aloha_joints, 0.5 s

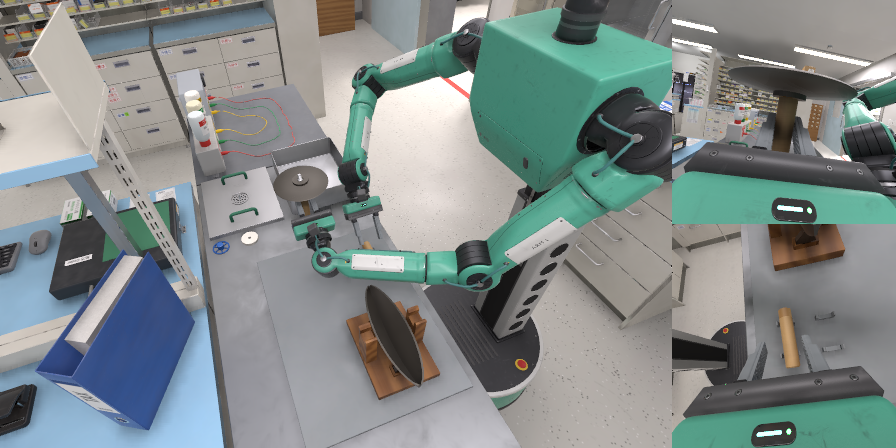R joints 43 53 -80 111 -98 41 -45, 439 -124 81, 0 65 -76, 100 -1 -1, 52. L joints 30 -11 -27 56 -59 65 -104, 612 -205 255, 0 -92 38, -100 0 1, 25. Torso joints 831. Base. Camera 751 574 942, -20 -67 -72, -94 34 -6
[0.531, -0.191, -0.478, 0.976, -1.022, 1.129, -1.812, 0.22, 0.750, 0.919, -1.400, 1.930, -1.714, 0.723, -0.781, 0.47, 0.831, 0.000, 0.000, 0.000]

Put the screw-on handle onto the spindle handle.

[0.530, -0.191, -0.478, 0.985, -1.020, 1.127, -1.809, 0.00, 0.738, 0.896, -1.405, 1.907, -1.734, 0.708, -0.782, 0.40, 0.831, 0.000, 0.000, 0.000]
